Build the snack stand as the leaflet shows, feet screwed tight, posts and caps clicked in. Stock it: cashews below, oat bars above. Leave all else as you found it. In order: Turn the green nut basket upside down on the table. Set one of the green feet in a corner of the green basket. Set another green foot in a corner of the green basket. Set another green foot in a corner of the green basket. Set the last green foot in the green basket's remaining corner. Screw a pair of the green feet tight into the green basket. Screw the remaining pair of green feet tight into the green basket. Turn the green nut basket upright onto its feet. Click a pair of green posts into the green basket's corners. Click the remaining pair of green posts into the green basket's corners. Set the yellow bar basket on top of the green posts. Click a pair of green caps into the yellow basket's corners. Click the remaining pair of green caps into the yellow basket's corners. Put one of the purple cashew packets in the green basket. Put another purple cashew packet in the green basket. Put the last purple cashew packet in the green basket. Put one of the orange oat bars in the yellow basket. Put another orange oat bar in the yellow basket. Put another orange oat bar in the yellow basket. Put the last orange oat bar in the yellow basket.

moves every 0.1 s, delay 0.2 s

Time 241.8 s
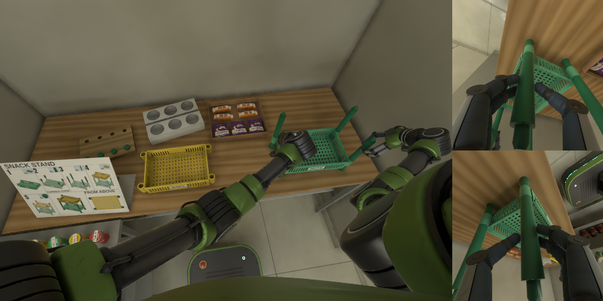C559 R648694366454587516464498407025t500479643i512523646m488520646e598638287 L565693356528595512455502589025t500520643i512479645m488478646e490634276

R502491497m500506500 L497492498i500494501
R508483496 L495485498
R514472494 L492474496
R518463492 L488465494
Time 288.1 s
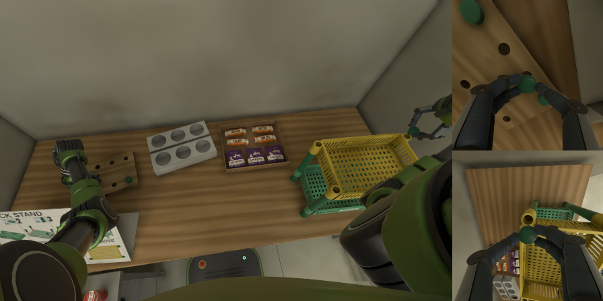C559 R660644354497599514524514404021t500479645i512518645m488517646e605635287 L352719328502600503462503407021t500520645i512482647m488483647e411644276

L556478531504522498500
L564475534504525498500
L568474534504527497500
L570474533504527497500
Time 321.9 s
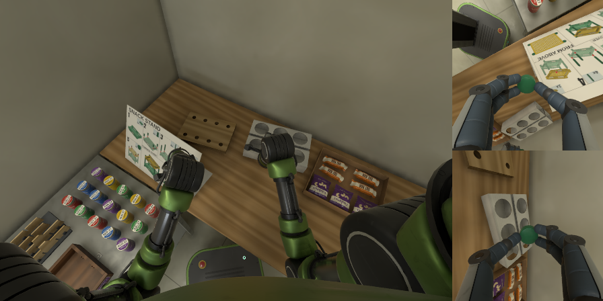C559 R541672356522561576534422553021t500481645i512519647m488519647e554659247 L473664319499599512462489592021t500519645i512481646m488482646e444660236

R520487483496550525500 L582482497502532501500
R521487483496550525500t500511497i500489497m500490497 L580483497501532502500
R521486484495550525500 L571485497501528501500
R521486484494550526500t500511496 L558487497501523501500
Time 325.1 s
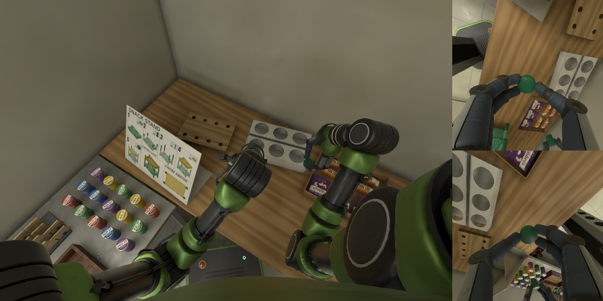C559 R568655329484598493519496402021t500481645i512519647m488519647e555659259 L516655317503599514522486596021t500519645i512481646m488482646e460657250

R499474499e500474500 L499474498e500474500
R499480499e500480499 L499481498e499480500
hold
L499496499i500515494
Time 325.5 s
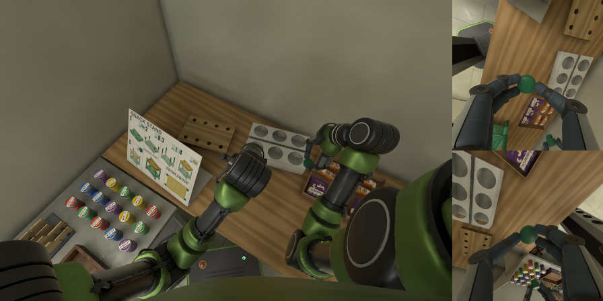C559 R568655329484598493519497402021t500481645i512519647m488519647e555659259 L516654317503599514522485596021t500519645i512481646m488482646e460656250

hold
hold
hold
R499499498 B500499495
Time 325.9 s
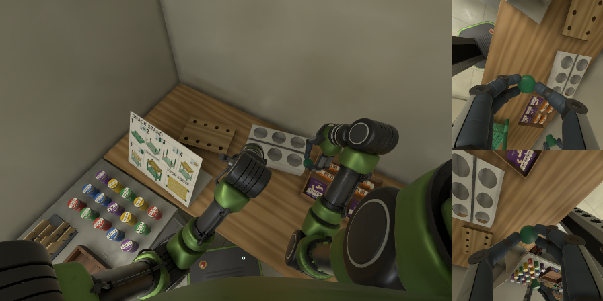C559 R568655329484598493519496402021t500481645i512519647m488519647e555659259 L516655317503599514522486596021t500519645i512481646m488482646e460657250

B499496487
B498493477
B497491468
B496488460
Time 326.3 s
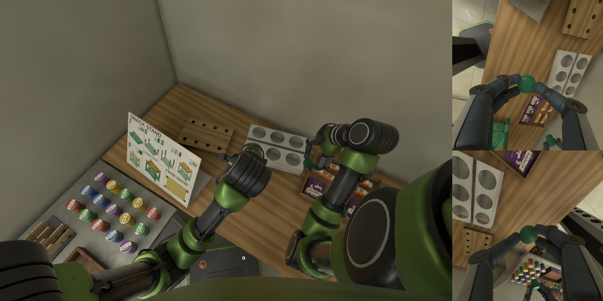C559 R569655328484598493519496402021t500481645i512519647m488519647e557659258 L517655317504599514522485596021t500519645i512481646m488482646e461657250

B496486452
B495484444
B494482437
B493480432
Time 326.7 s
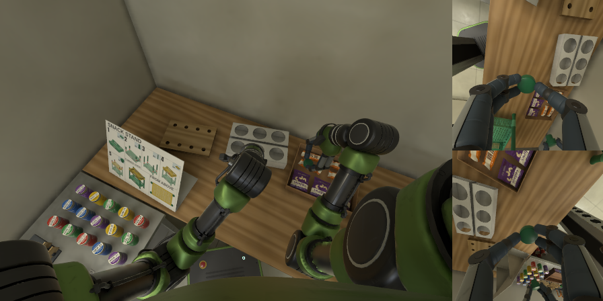C559 R568655328484598493519497402021t500481645i512519647m488519647e557659257 L516655317503599514522485596021t500519645i512481646m488482646e461657250

B493479427
B493478423
B492478420
B492477418
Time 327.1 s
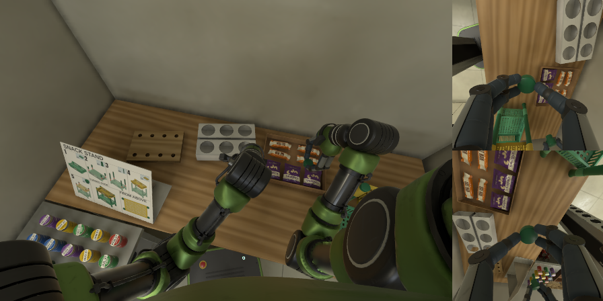C559 R568655328484598493519496402021t500481645i512519647m488519647e557659257 L516655317503599514522486596021t500519645i512481646m488482646e462657250

B492477418
B492477419
B492477421
B493478423
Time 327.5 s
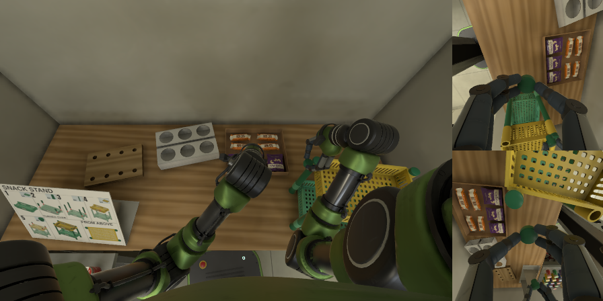C559 R568655328483598493519497402021t500481645i512519647m488519647e557659256 L516655317503599514522486596021t500519645i512481646m488482646e462657250

B493479427
B493481432
B494482438
B495484444
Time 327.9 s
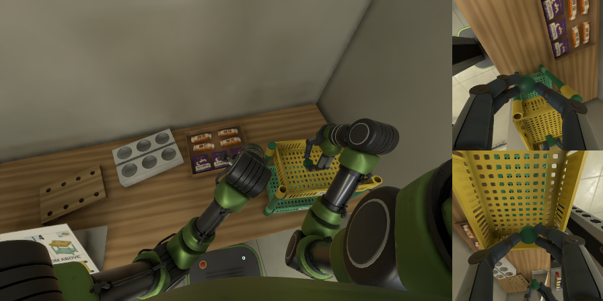C559 R568655328483598493519497402021t500481645i512519647m488519647e556659257 L516655317503599514522486596021t500519645i512481646m488482646e461657250

B496486452
B497489460
B498492469
B498494478
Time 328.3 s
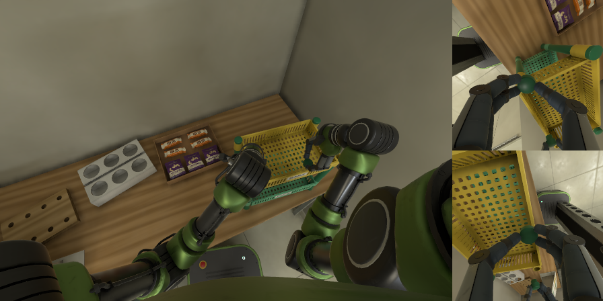C559 R568655329483598493519497402021t500481645i512519647m488519647e555659258 L516655317503599514522485596021t500519645i512481646m488482646e460657250

B499496487
hold
hold
hold
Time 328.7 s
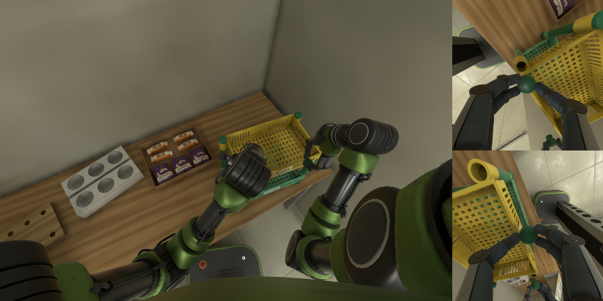C559 R568655329484598493519497402021t500481645i512519647m488519647e554659259 L516655317503599514522485596021t500519645i512481646m488482646e459657250

hold
hold
hold
R505497509
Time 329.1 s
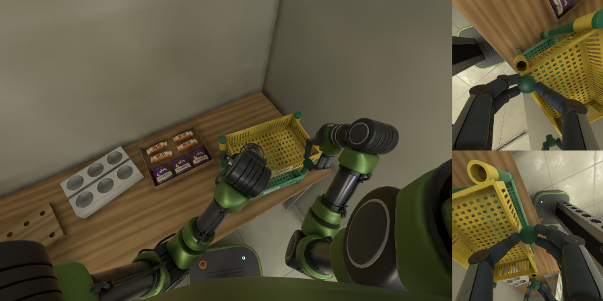C559 R568655329484598493519496402021t500481645i512519647m488519647e555659259 L516655317503599514522485596021t500519645i512481646m488482646e460657250

R511494521
R519490537500499500500
R526487550
R531485558501499500500
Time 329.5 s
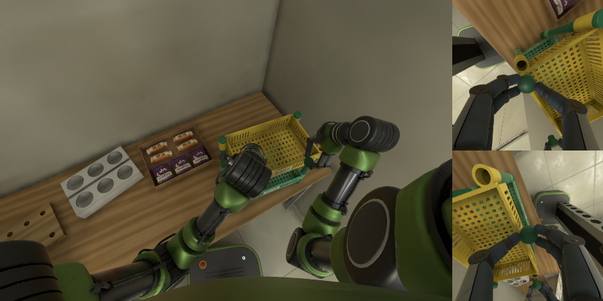C559 R570654333484598493519496402021t500481645i512519647m488519647e558659265 L516655317503599514522485596021t500519645i512481646m488482646e460657250

R532486559
R526494548t500513495i500487495m500489496
R518503534t500514495i500486495m500488496
R509510518t500516494i500485494m500486495
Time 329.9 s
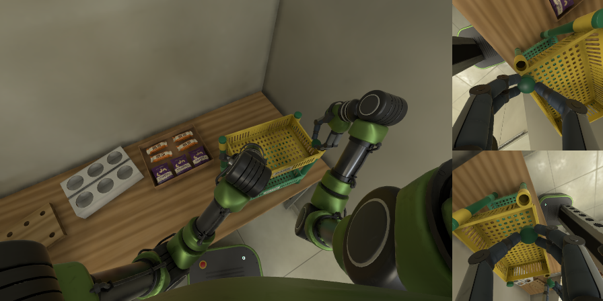C559 R580650350483598493520496402021t500481645i512519647m488519647e566654282 L516655317503599514522485596021t500519645i512481646m488482646e459657249

R503513507t500513495i500487495m500488496
R500510501t500511497i500489496m500490497
hold
hold
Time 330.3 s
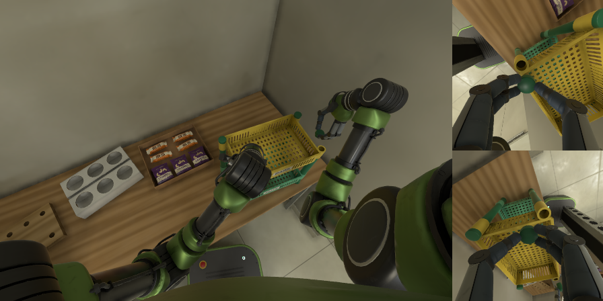C559 R583653357483598493520497402021t500481645i512518647m488518647e567653284 L516655317503599514522485596021t500519645i512481646m488482646e459657249

Rt500512496m500491497
hold
hold
R501501495 L496502498
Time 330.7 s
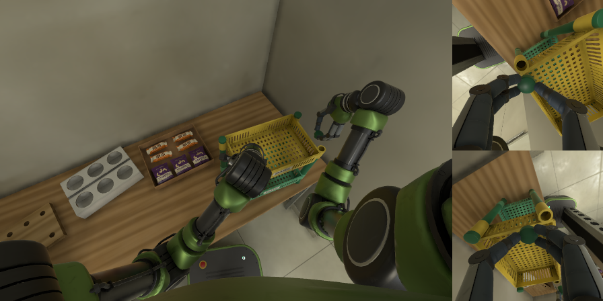C559 R583654357483598494520497402021t500480645i512518647m488518647e567653283 L516655317503599514522485596021t500519645i512481646m488482646e459657249

R503503491 L493504498
R506504487500499499500 L489507497
R507505484 L487508497500500501500
R508506483 L487508497
R507506482 L489507498
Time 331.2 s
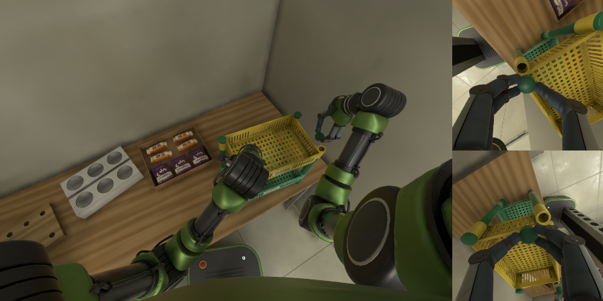C559 R585655355484599494520497402021t500480645i512518647m488518647e567654281 L514656317503599514522485596021t500519645i512481646m488482646e457658248

R507506484 L492507498
R506505486 L496507499
R504506490 L497506498
R502506494 L498505497
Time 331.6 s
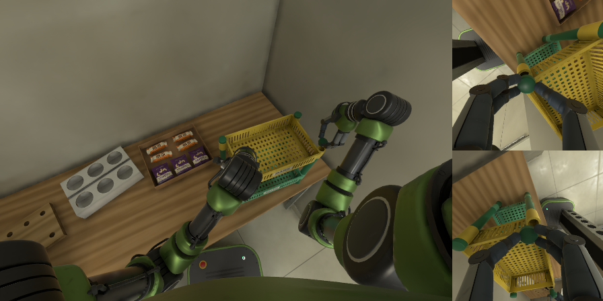C559 R588658350484599494521497402021t500480645i512518647m488518647e566655277 L511659317503599514522486596021t500519645i512481646m488482646e454658246

R501505497 L498503497
R501504498 L499502497
R501503499 L499502498499500500500
R501502499 L500502499497500501500
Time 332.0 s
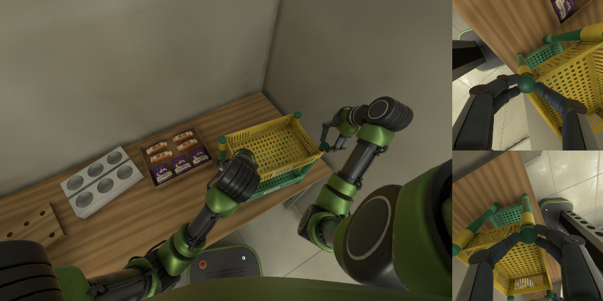C559 R589660349484599494521497402021t500480645i512518647m488518647e566656275 L511661316502599514522486596021t500519645i512481646m488482646e453659245

R500502499500500498500 L500502501494500502500
R499502499501500496500 L500503502490500502500
R497503499501500493500t500513495 L500504503488500503500
R496504498502500490500t500515494i500488495m500489496 L500503504488500503500
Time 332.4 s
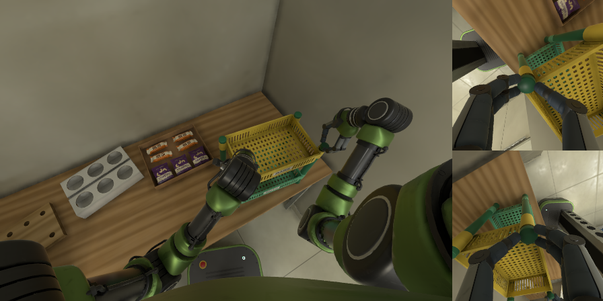C559 R589660349485599494521497402021t500480645i512518647m488518647e565656275 L511661316501599510523490597021t500519645i512481646m488482646e455658247

R495505498502500488500t500516494i500487495m500488496
R495503498502500488500i500486495m500487496
R496501498502500491500t500516494
hold
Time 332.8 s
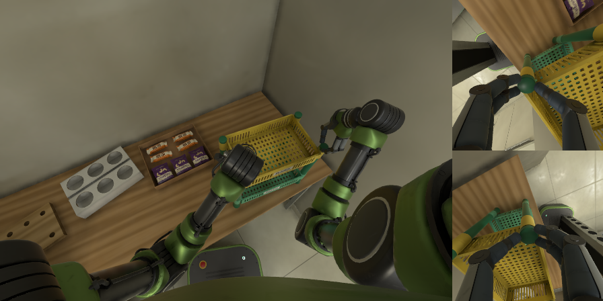C559 R588662348495600495520496402021t500481645i512519647m488518647e562657272 L511663317498600498523502597021t500519645i512481646m488482646e459657251

Rt500514495i500488496m500489496
Rt500511496i500490497m500491497
hold
L499500499
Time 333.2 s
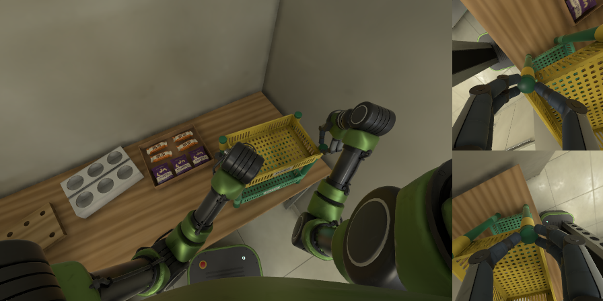C559 R588662348501600497520497402021t500481645i512519647m488518647e561657271 L511662317498600498523503597021t500519645i512481646m488482646e459657252

Ri500489496
hold
hold
hold
Rt500506498i500495498m500495498 L499500499t500493498i500507498m500506499
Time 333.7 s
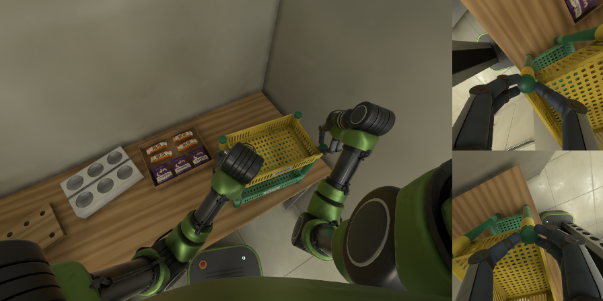C559 R588662348501600497520497402021t500481645i512519647m488519647e561657270 L511663317498600498523502597021t500519645i512481646m488482646e459657252

Rt500501500i500500501m500499500 Lt500501500i500501500m500501500
Rt500499500i500501500m500501500 Lt500501500i500499500m500499500
Rt500497500i500502500m500503500 Lt500502500i500497500m500497500
Rt500496500i500503500m500504500 Lt500502500i500497500m500497500
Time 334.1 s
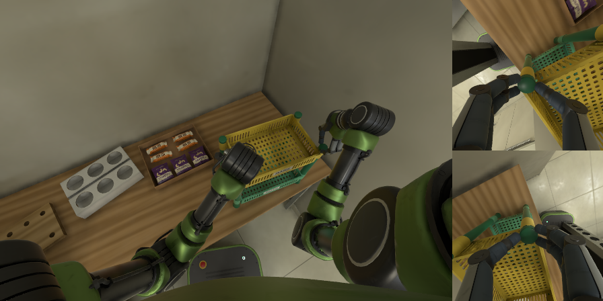C559 R588662348501600497520497402024t500479645i512520647m488520647e561657270 L511663317498600498523502597024t500521645i512480647m488481647e459657251

Ri500503500
Ri500503500 Li500498500m500498500
Lt500501500
R499497498 L499497498t500501500
R499494499i500500499 L498494498t500501500i500499500m500499500
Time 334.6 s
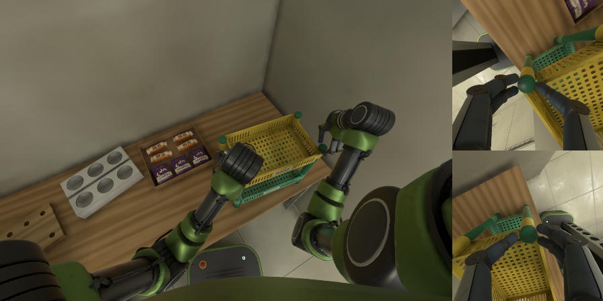C559 R588662348501600497520497402031t500475645i512524647m488523647e561657270 L511663317498600498523502597029t500523645i512477647m488477647e459657251

R499491499t500505500i500493499m500494499 L498491498t500496500i500505500m500505500
R499490499i500494500m500494500 L498489499
R499491499t500505500i500495500m500494500 L499490499i500505500m500505500
Rt500505500i500495500m500495500 Lt500496500i500505500m500505500
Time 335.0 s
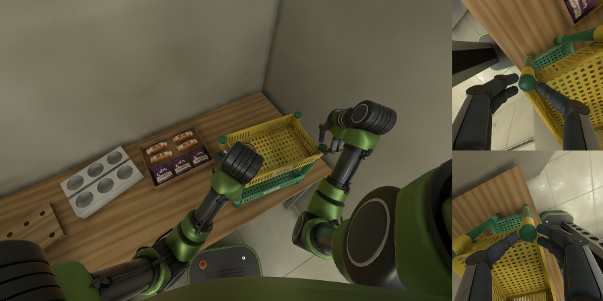C559 R588660348501600497520497402024t500479645i512520647m488520647e561657272 L511661317498600498523502597024t500521645i512480647m488480647e459657252

Rt500504499i500497499m500497499 Lt500496500i500505500m500504500
Rt500516493i500487495m500487495 Lt500501500i500501500m500501500
R499500499t500504499i500496499m500496499 L499501498t500492497i500507497m500507497
R499502499t500512495i500490497m500490497 L499503498t500498500i500501500m500501500
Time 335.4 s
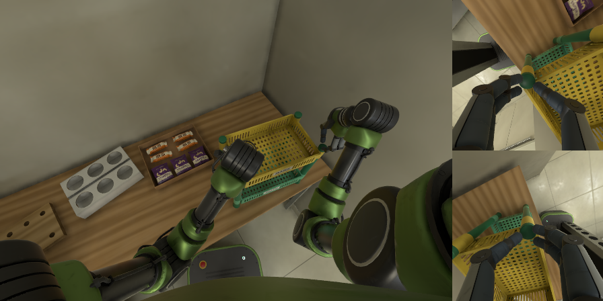C559 R588659348501600497520496402010t500487644i512514645m488513645e562657272 L511659317498600498523502597016t500518645i512485647m488484647e460656253

R499505499t500498502i500501501m500501501 L499506499t500493498i500506498m500506498
R499507498t500493503i500505502m500505502 L499507499t500487494i500511496m500511496
R499508498i500507503m500507503 L499509499t500502502i500498501m500498501
R499509498 L499509499
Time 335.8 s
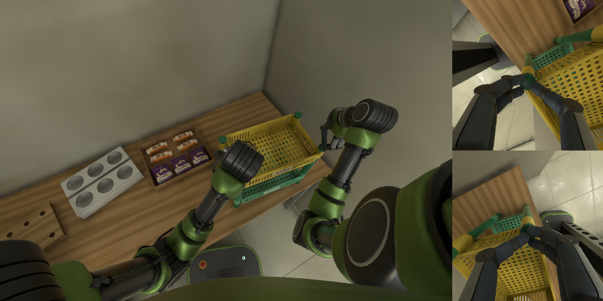C559 R588660349501600497520497402003t500490643i512510645m488509645e561657272 L511661317498600498523503597002t500509642i512491644m488491644e459657252

R499512499m500506502 L499511499t500510505i500491504m500491504
R499514500t500499501i500504502m500507503 L499515500499500500500t500510504i500493502m500492503
R499517500i500505502m500508503 L499518500t500511504i500494502m500493502
R499519500i500506503m500509504 L499519501t500513505i500494502m500493503
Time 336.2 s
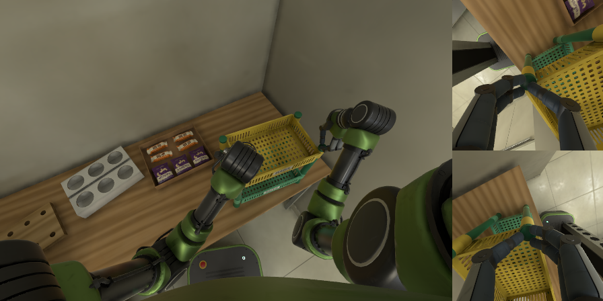C559 R588661350502600498520497402009t500485645i512511645m488510644e561657273 L512661318499600499523501597003t500508642i512488646m488488645e460657253

R500519500i500507504m500511505 L499520501t500515506i500494503m500492503
Ri500508505m500512506 Lt500516507i500493503m500492504
R500519501i500509505m500513507 Lt500518507m500491504
Rm500514507 Lt500520507m500490504
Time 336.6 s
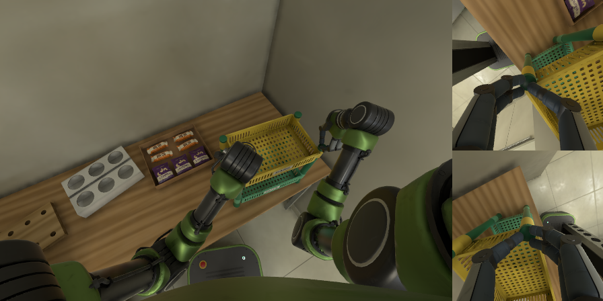C559 R589662350502600498520498402009t500484645i512511644m488509643e562658273 L512662319500600499523500597003t500508642i512488645m488488645e460657254

Ri500511506m500516508 Lt500521508i500492504
Rm500517508 Lt500523508i500491504m500489505
R500517501i500512507m500518508 L499519501t500524508m500489504
R500509501i500513506m500520508 L500510502t500525508i500491504m500501500
R500501501i500514506m500521508 L500501502t500527509i500494503m500506498
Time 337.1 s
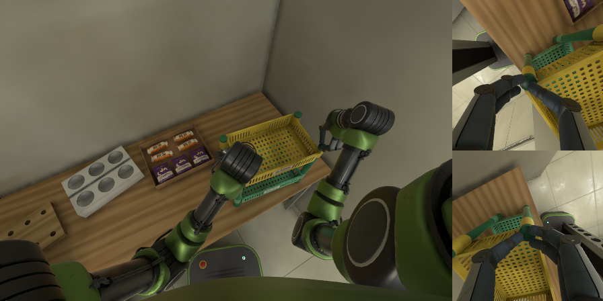C559 R589661351502600498520498402009t500484646i512511645m488509644e562658274 L512661319500600500523500597010t500509642i512486647m488479649e460657254

R500496501i500515506m500522507 L500496503t500527509i500503499
R500494501t500497500i500517504m500523505 L500493503t500531506i500502497m500500498
R500492501t500487500i500509498m500507497 L500487502t500534500i500493498m500490499
R499493498t500484499i500506496m500502495 L498479499499498499500t500492497i500501499m500499500
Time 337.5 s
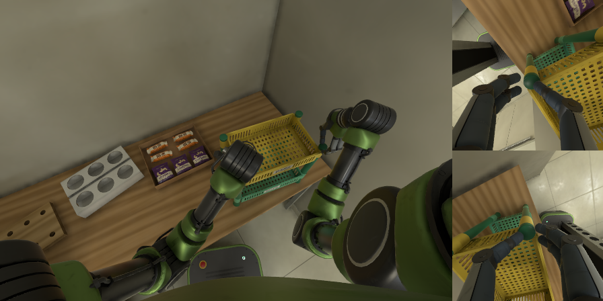C559 R588660349501600497520496402027t500484646i512525651m488530651e561657272 L511660317499600498523502597033t500532651i512482648m488484647e460657253

R498495496t500488500m500498496 L490481500496490495500t500487496i500494500m500494500
R498496496t500495500i500502498 L482489505492479490500t500493497i500488500m500488500
L473500512487468485500t500511498i500479500m500479500
L468510517485460481500t500516499i500480500m500479500
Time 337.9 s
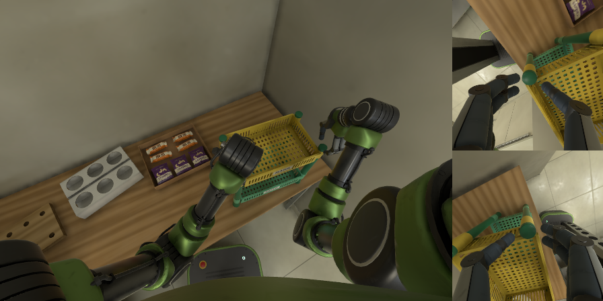C559 R588659348501600497520497402044t500469646i512530647m488530647e561657273 L509655318504600494514505599038t500530647i512475647m488475647e461656256

R499499501 L465516520484455478500
L464519520485453477500i500493499
R499498498 L465520519486452477500
R499497497 L466521518486452477500
